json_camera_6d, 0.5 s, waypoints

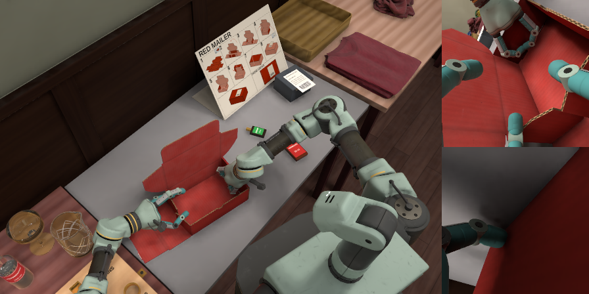R 30 118 1370, -24 27 93, -82 46 -35, 6, tips 0 -17 130, 3 4 130, -9 5 129. L -133 170 1211, 77 -32 55, 41 91 -4, 75, tips 0 46 146, 39 -23 147, -40 -23 147. Base. Camera 1185, 0 -59 -81
{"right": {"position": [0.030, 0.118, 1.370], "rotation": [0.526, 0.844, -0.108, -0.816, 0.464, -0.346], "gripper": 0.006, "thumb": [0.000, -0.017, 0.130], "index": [0.003, 0.004, 0.130], "middle": [-0.009, 0.005, 0.129]}, "left": {"position": [-0.133, 0.170, 1.211], "rotation": [0.489, -0.258, -0.833, 0.408, 0.912, -0.043], "gripper": 0.075, "thumb": [0.000, 0.046, 0.146], "index": [0.039, -0.023, 0.147], "middle": [-0.040, -0.023, 0.147]}, "base": [0.000, 0.000, 0.000]}

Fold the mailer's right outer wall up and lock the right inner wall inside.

{"right": {"position": [0.032, 0.129, 1.388], "rotation": [0.521, 0.847, -0.105, -0.818, 0.461, -0.342], "gripper": 0.000, "thumb": [0.000, -0.011, 0.128], "index": [-0.001, -0.001, 0.126], "middle": [-0.004, 0.003, 0.126]}, "left": {"position": [-0.133, 0.178, 1.219], "rotation": [0.479, -0.283, -0.831, 0.414, 0.907, -0.071], "gripper": 0.086, "thumb": [0.000, 0.049, 0.147], "index": [0.040, -0.023, 0.147], "middle": [-0.057, -0.013, 0.145]}, "base": [0.000, 0.000, 0.000]}
